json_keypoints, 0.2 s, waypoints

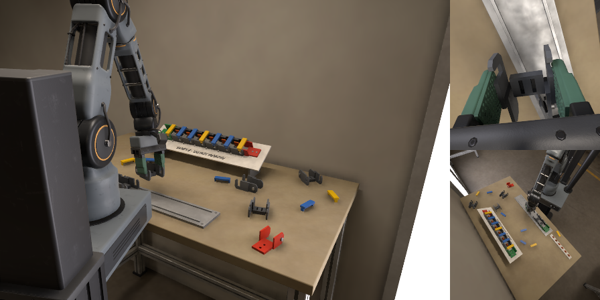R 339 -45 100, -17 -14 -97, -83 55 6, 55. Base. Camera -558 -397 489, 94 13 -33, 15 -99 3
{"arm": {"points": [360.0, -27.3, 217.0, 370.6, -65.4, 97.7, 308.2, -23.9, 102.5]}, "base": [0.0, 0.0, 0.000]}

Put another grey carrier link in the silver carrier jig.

{"arm": {"points": [350.8, 12.1, 209.1, 363.3, -20.3, 89.6, 302.7, 4.9, 94.5]}}
